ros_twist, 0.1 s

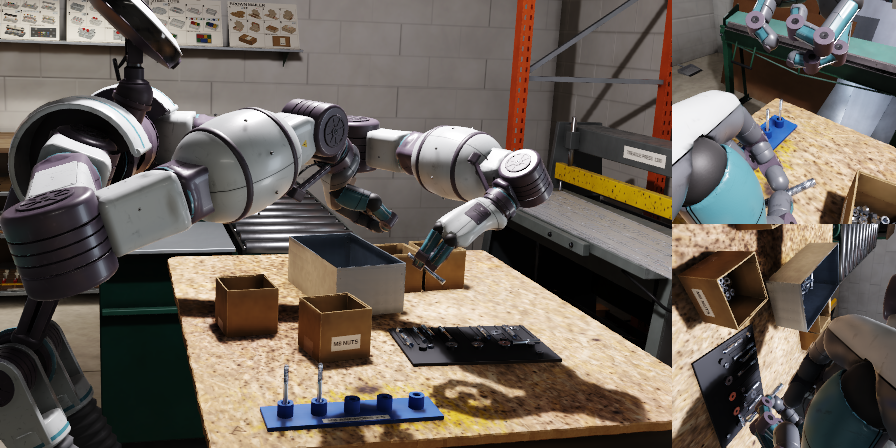R 587 -252 287, 80 8 -60, -29 92 -25, 6, tips 24 39 133, 26 77 135, 9 54 93. L 659 -156 195, -52 25 -82, 46 89 -2, 0, tips 24 -46 133, 27 -68 136, 9 -56 80. Base. Camera 482 -1726 615, 1 98 -21, 100 0 4

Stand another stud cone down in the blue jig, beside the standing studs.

right_twist: {linear: {x: 0.000, y: 0.000, z: 0.000}, angular: {x: 0.00, y: 0.00, z: 0.00}}
right_gripper: {position: 0.005}
right_thumb: {thumb_x: 0.000, thumb_y: 0.000, thumb_z: 0.000}
right_index: {index_x: 0.000, index_y: 0.000, index_z: 0.000}
right_middle: {middle_x: 0.000, middle_y: 0.000, middle_z: 0.000}
left_twist: {linear: {x: -0.088, y: -0.200, z: 0.075}, angular: {x: 0.18, y: 0.57, z: 0.81}}
left_gripper: {position: 0.000}
left_thumb: {thumb_x: 0.000, thumb_y: 0.000, thumb_z: 0.000}
left_index: {index_x: 0.000, index_y: 0.000, index_z: 0.000}
left_middle: {middle_x: 0.000, middle_y: 0.000, middle_z: 0.000}
cmd_vel: {linear: {x: 0.000, y: 0.000}, angular: {z: 0.00}}
